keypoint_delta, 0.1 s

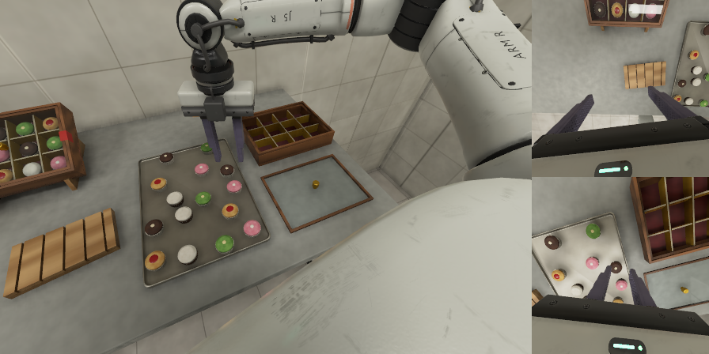R -85 344 365, 1 100 0, 100 -1 -1, 42. L -469 208 109, 0 100 0, 83 0 55, 128. Head -33 49. Camera 410, 0 76 65, 100 0 0

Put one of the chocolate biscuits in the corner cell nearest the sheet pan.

R490503498498499502498501502 L500500500501500499501500500
